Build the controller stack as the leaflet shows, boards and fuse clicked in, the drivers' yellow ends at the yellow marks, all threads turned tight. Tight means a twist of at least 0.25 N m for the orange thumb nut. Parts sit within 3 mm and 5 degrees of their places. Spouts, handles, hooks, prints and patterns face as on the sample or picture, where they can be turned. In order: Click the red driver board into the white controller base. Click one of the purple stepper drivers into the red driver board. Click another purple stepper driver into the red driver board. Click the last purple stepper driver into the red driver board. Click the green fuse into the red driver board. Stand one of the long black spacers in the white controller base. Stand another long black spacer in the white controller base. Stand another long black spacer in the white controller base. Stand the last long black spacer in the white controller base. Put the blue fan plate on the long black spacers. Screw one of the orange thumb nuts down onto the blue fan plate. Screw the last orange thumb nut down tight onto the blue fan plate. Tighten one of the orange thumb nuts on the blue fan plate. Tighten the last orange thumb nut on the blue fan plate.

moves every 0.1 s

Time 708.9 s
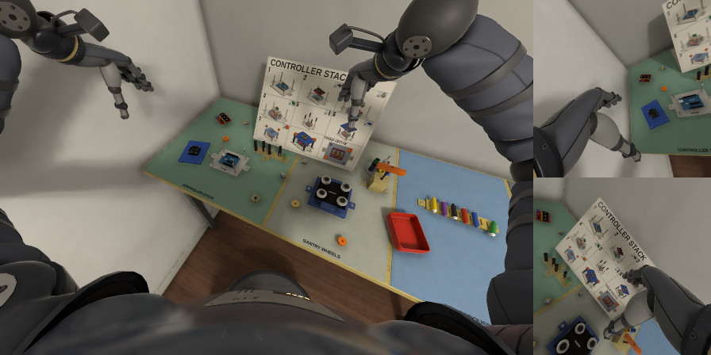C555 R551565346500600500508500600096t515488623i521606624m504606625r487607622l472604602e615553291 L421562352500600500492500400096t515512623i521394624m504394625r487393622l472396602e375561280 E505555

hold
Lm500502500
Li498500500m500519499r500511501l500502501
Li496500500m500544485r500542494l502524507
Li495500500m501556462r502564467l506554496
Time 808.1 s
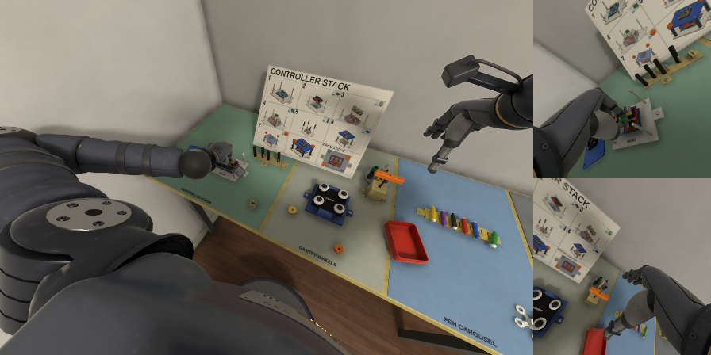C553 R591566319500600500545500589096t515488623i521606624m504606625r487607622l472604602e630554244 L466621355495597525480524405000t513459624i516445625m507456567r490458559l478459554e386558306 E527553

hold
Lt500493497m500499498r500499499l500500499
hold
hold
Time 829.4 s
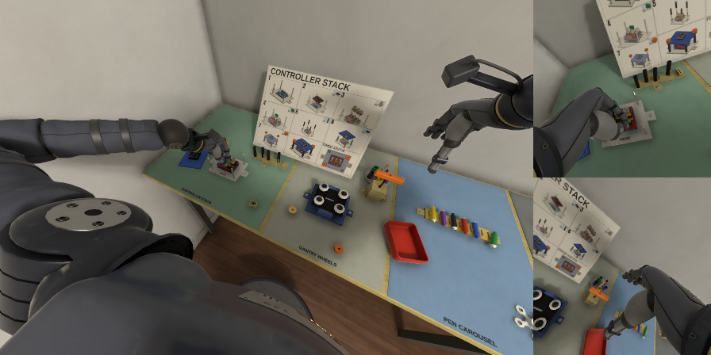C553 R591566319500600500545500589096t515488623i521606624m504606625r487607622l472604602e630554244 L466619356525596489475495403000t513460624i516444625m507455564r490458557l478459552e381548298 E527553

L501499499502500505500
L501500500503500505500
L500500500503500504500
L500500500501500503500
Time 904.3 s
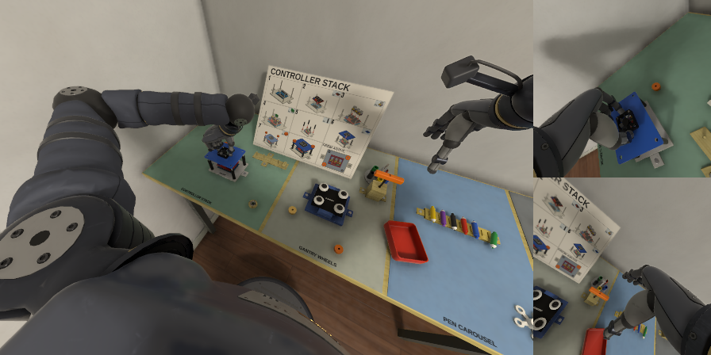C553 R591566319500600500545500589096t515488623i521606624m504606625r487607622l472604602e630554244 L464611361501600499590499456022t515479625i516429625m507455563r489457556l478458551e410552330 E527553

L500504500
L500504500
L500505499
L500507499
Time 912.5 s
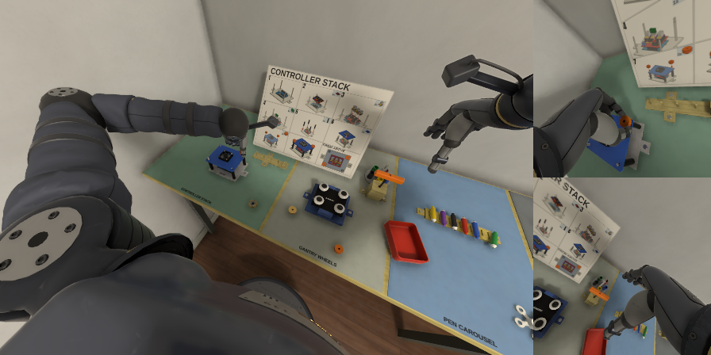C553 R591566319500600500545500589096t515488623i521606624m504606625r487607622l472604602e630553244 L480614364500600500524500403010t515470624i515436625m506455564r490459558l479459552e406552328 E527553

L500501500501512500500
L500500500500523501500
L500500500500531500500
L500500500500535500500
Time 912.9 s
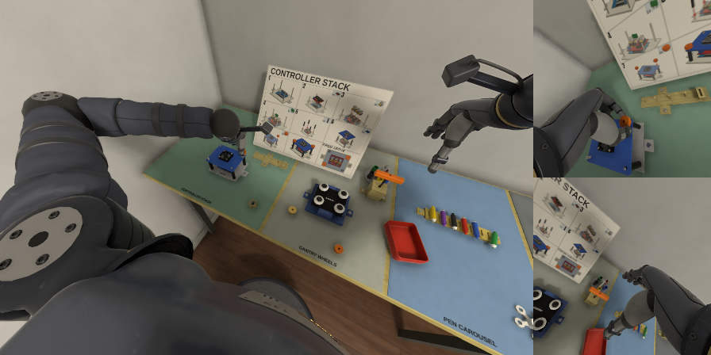C553 R591566319500600500545500589096t515488623i521606624m504606625r487607622l472604602e630553244 L480614364500600501495501400010t515470624i515436625m506455564r490459558l479459552e400552323 E527553

L500500500500534500500
L500500500500529499500
L500500500501517499500
hold
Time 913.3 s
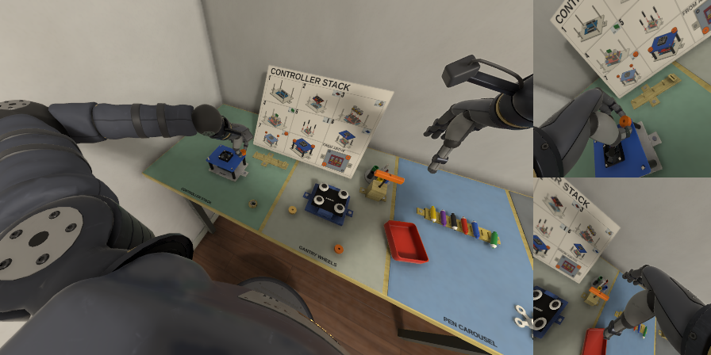C553 R591566319500600500545500589096t515488623i521606624m504606625r487607622l472604602e630553244 L480614364500600501456501410010t515470624i515436625m506455564r490459558l479459552e393552316 E527553

L501500500500501500500
hold
hold
L499500498499500500500t500495499i501505499r500499500
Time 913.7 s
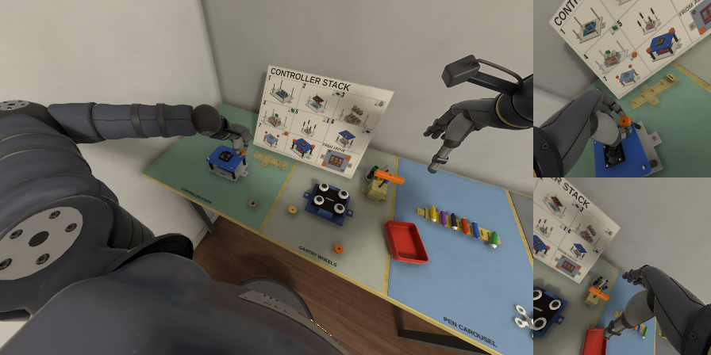C553 R591566319500600500545500589096t515488623i521606624m504606625r487607622l472604602e630553244 L480614364500600501456501410010t515470624i515436625m506455564r490459558l479459552e393552316 E527553

L499499494t500498500i500502500
L506500482t500501500i500500499r500501500
L510500472t500504500i500500499r500501500
L495500475t500506500i501502499
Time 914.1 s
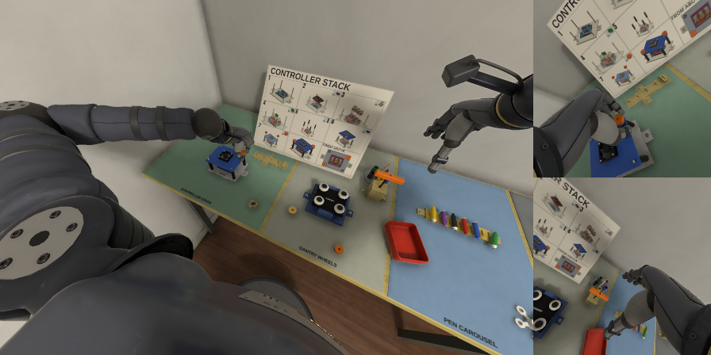C553 R591566318500600500545500589096t515488623i521606624m504606625r487607622l472604602e630553243 L482614358500600500455500411012t515470624i515432625m506455564r490459558l479459552e393552315 E527553

L475499490t500506500
L470500510i500498500m500501505r500500502l500502502
L477501524
L502502522i499494501m500500502
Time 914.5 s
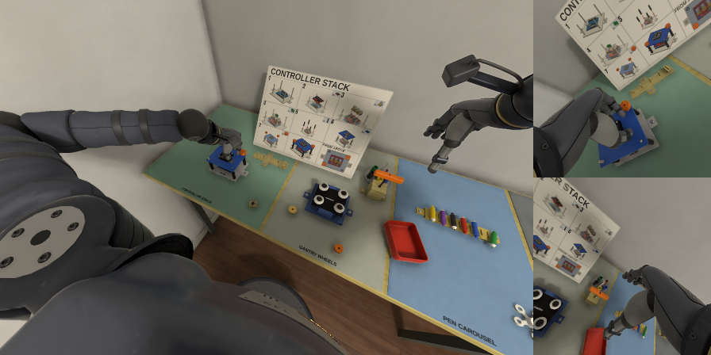C553 R591566319500600500545500589096t515488623i521606624m504606625r487607622l472604602e630554245 L473614359500600501455501411015t515476624i516435624m506456567r490459559l478460553e387551309 E527553

L525501509m500500502r500500502l501500502e519498524
L530499490i500499500m500500502e519497523
L523499475i501502500m500500502r500500502
L498500477i501506499m500500502r500500502l500500502
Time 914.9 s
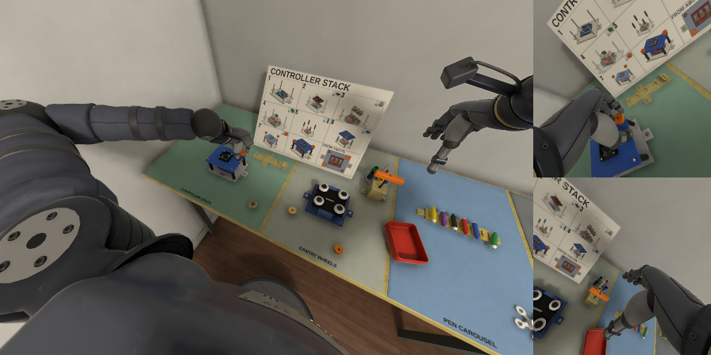C553 R591567318500600500545500589096t515488623i521606624m504606625r487607622l472604602e629554243 L481614358500600500456500410019t515476624i515428625m506456570r490459561l479461555e393551315 E527553

L476499491m500500502r500501503l500500503
L470500510r500501503
L477501525m500500502r500500502
L501501522i499494502l500500501
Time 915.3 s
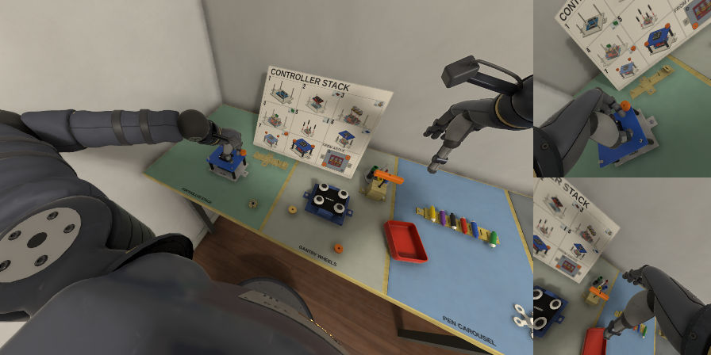C553 R591566319500600500545500589096t515488623i521606624m504606625r487607622l472604602e630554244 L473614360500600500455501411017t515476624i516433625m506456572r490460564l479461558e388551309 E527553

L524501509i499497501m500500502r500500501
L530500490
L523499475
L499499477i502506499
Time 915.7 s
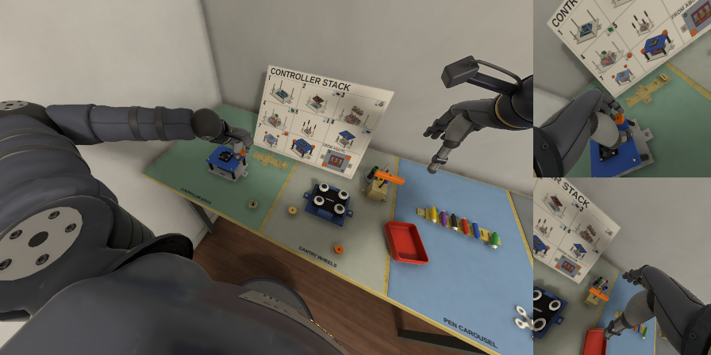C553 R591566318500600500545500589096t515488623i521606624m504606625r487607622l472604602e630553243 L481614358500600500456500410019t515476624i514427626m507456574r490460565l478461559e392551315 E527553

L476499491500500500500i501505499
L470500510i501502500
L476501525i499499500
L501501522i498494501
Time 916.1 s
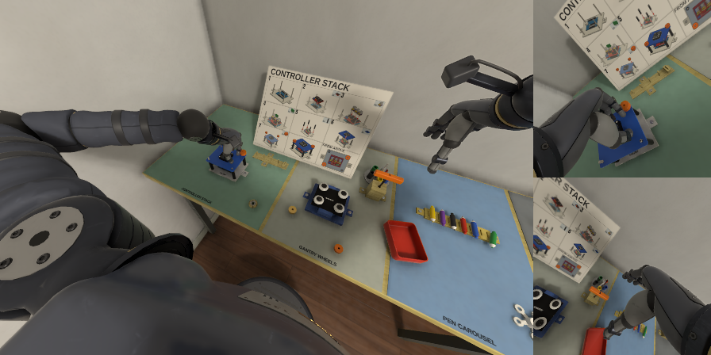C553 R591566319500600500545500589096t515488623i521606624m504606625r487607622l472604602e630554244 L473614359500600500455500411015t515476624i516436625m507456574r490460565l478461559e387551309 E527553

L525501509
L531499490r500500501
L523499475e510498513
L498499477i502506500
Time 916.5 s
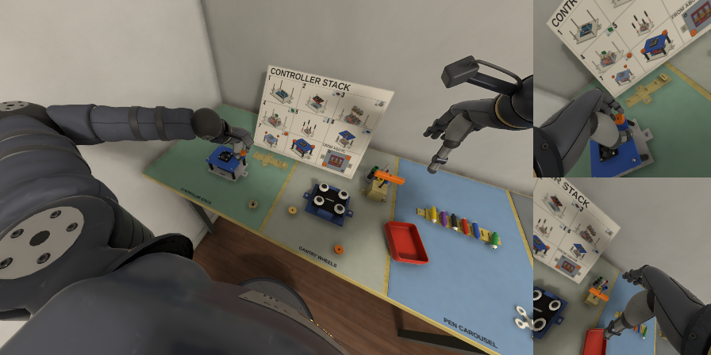C553 R591566318500600500545500589096t515488623i521606624m504606625r487607622l472604602e629553243 L481614358500600500456500410019t515476624i514428626m507456574r490460566l478461559e393551315 E527553

L476499491i501504500
L470500510l500500501
L476501525
L501501522i498494500
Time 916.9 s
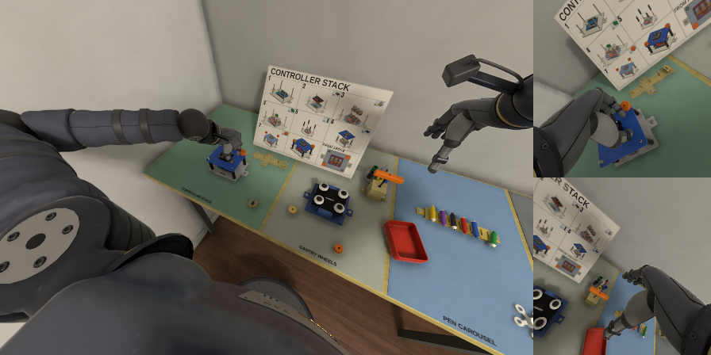C553 R591566319500600500545500589096t515488623i521606624m504606625r487607622l472604602e630553245 L473614359500600500455500411015t515476624i516436625m507456574r490460566l478461559e387551309 E527553

L523501512i499497500
L524501506
L514502505
L504501504
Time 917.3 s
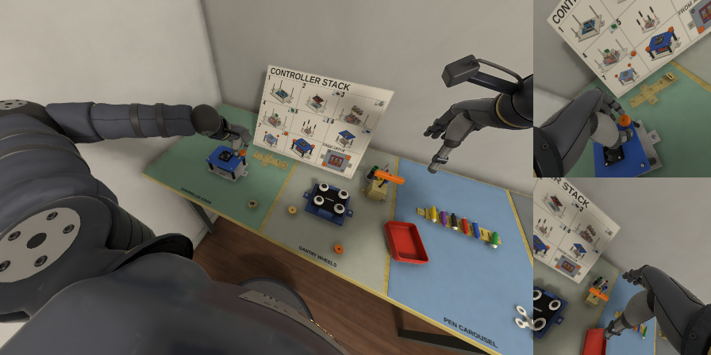C553 R591566319500600500545500589096t515488623i521606624m504606625r487607622l472604602e629553244 L479615364500600500455500410018t515476624i515430625m507456574r490460566l478461560e393551316 E527553

hold
hold
L500500500
L500500499
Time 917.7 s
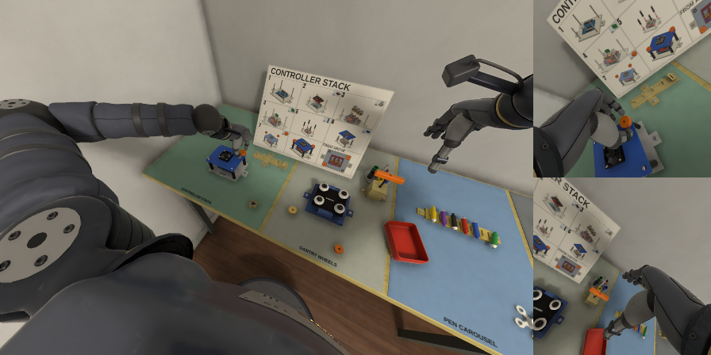C553 R591566319500600500545500589096t515488623i521606624m504606625r487607622l472604602e630553244 L480615365500600500456500410018t515476624i515430625m507456574r490460566l478461560e393551316 E527553

L499499497
L499498493
L506498482
L510499473
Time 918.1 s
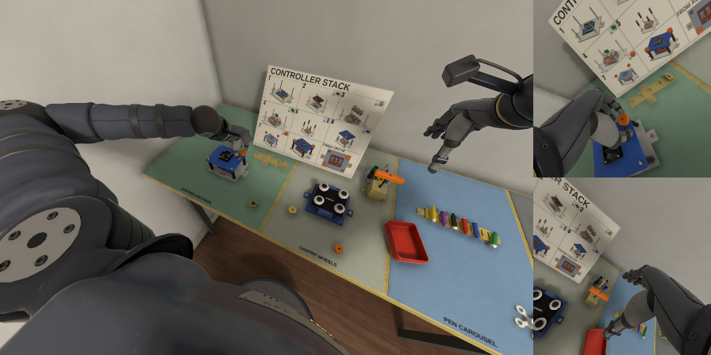C553 R591566319500600500545500589096t515488623i521606624m504606625r487607622l472604602e630553244 L480614361500600500456500410019t515476624i515427626m507456574r490460566l478461560e393551315 E527553

L496500477
L476499491i501503500
L470499510i500501500
L476500525
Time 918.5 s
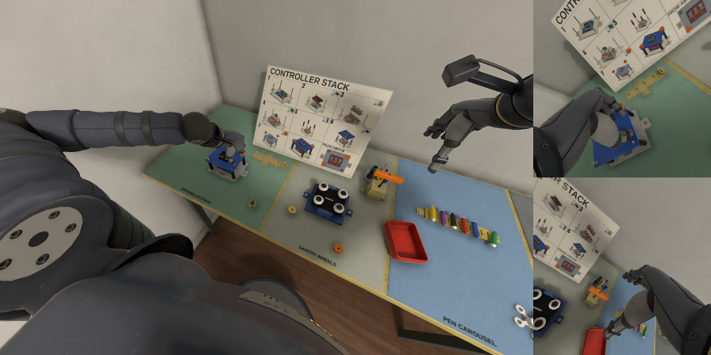C553 R591566319500600500545500589096t515488623i521606624m504606625r487607622l472604602e629553244 L476614356500600500455500411016t515476624i516434625m507456574r490460566l478461560e387551309 E527553

L501502523
L524502510
L531500490e518498523
L524498475
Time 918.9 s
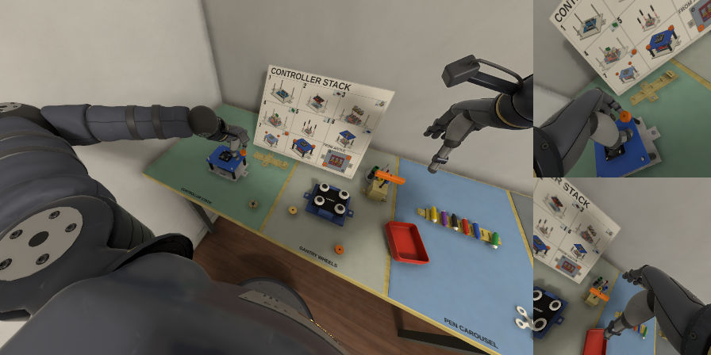C553 R591566318500600500545500589096t515488623i521606624m504606625r487607622l472604602e630553243 L480614361500600500456500410020t515476624i514425626m507456574r490460566l478461560e392551314 E527553

L499499476
L475500490i501503500
L469500510i500501500
L477500525
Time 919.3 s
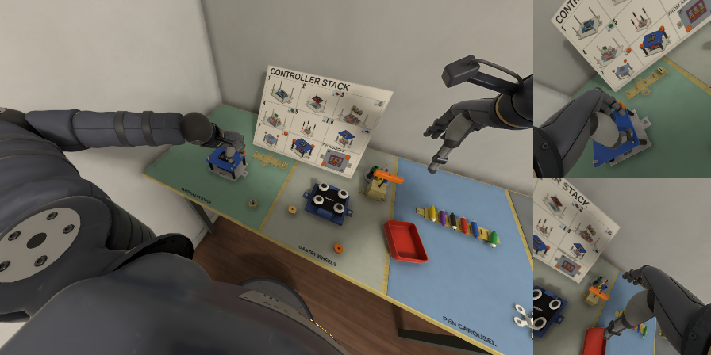C553 R591566319500600500545500589096t515488623i521606624m504606625r487607622l472604602e630554244 L474614357500600500455500411016t515476624i516435625m507456574r490460566l478461560e388551310 E527553

L502501523
L525501509i499498500
L530499490i500499500
L524499475500501500500
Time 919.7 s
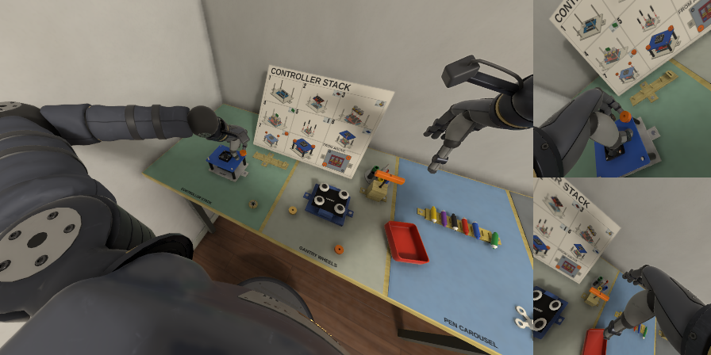C553 R591566318500600500545500589096t515488623i521606624m504606625r487607622l472604602e630553243 L479614361500600500456500410021t515476624i514425626m507456574r490460566l478461560e392551314 E527553

L499499477i502506499
L476499490i501504499
L470500510i500501500
L477501525
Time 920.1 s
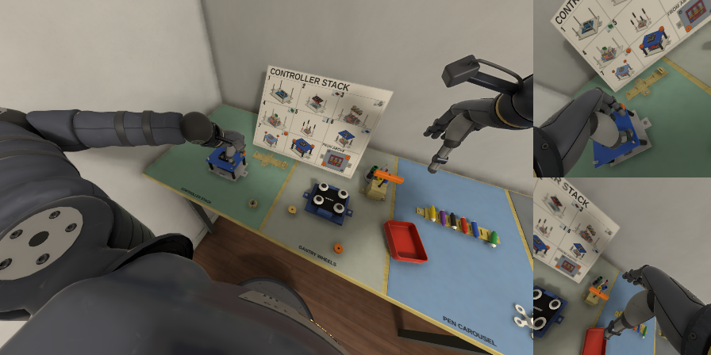C553 R591566319500600500545500589096t515488623i521606624m504606625r487607622l472604602e630553244 L476614356500600500455500411016t515476624i517433625m507456574r490460566l478461560e387551310 E527553

L501501522i498495501
L525501511
L534500501e523497529
L532500497i501501500
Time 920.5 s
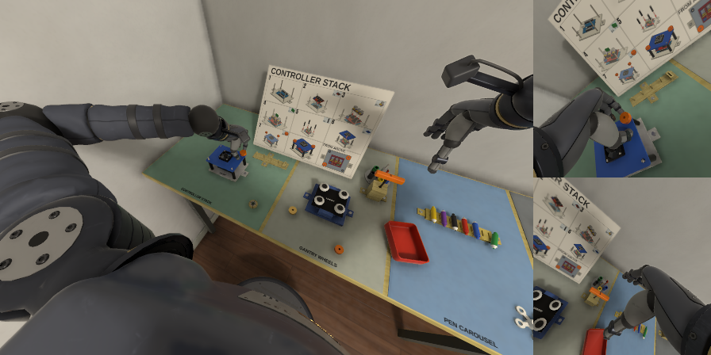C553 R591566318500600500545500589096t515488623i521606624m504606625r487607622l472604602e630553243 L479614363500600500455500411019t515476624i514428626m507456574r490460566l478461560e393551316 E527553

L512500508
L491501519
L475500515
L471500503t498498500
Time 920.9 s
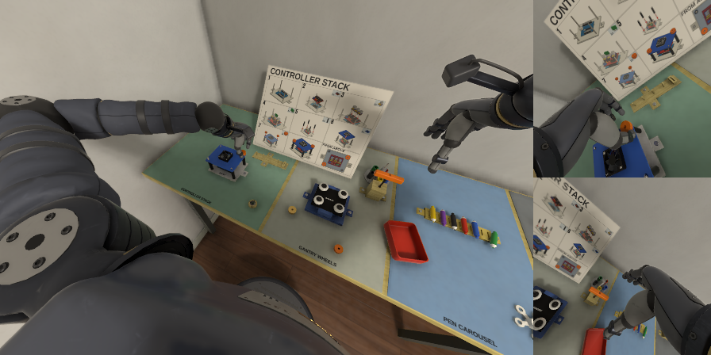C553 R591566319500600500545500589096t515488623i521606624m504606625r487607622l472604602e630553244 L479615367500600500455499411022t518480625i515430625m507456574r490460566l478461560e394551317 E527553

L487499489t496495499
L507500479
L523500485t500499500
L529500497
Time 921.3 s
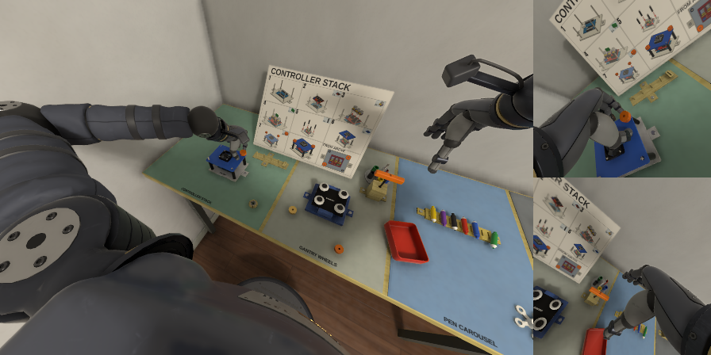C553 R591566319500600500545500589096t515488623i521606624m504606625r487607622l472604602e630553244 L480614362500600500455500410019t515475624i514426626m507456574r490460566l478461560e393551315 E527553

L514500511i501506499
L493500521i500502500
L476500515
L471499503
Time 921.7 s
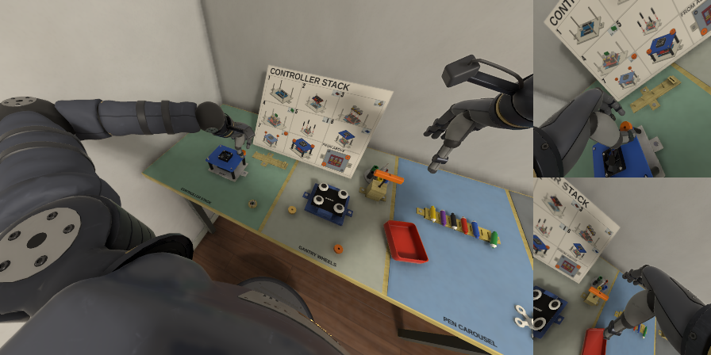C553 R591566319500600500545500589096t515488623i521606624m504606625r487607622l472604602e630553244 L480615367500600500455499411021t520480625i515431625m507456574r490460566l478461560e394551317 E527553

L485500489t495495499
L507500479
L524500485t499500500
L529500496e520498522
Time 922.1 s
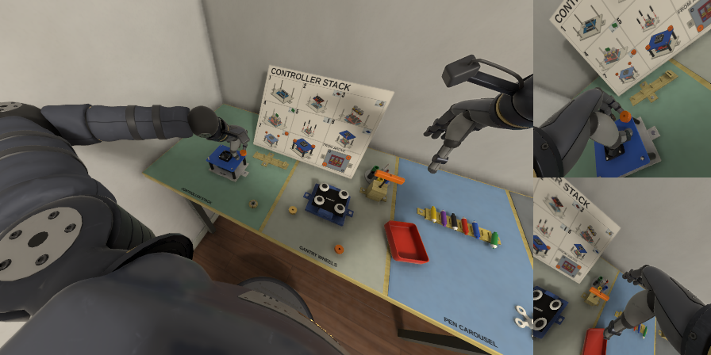C553 R591566319500600500545500589096t515488623i521606624m504606625r487607622l472604602e630553244 L478614362500600500456500410019t515475624i514426626m507456574r490460566l478461560e393551315 E527553

L514500511t500501500i501505499
L493499521i500501500
L476500515
L471500503t498498500
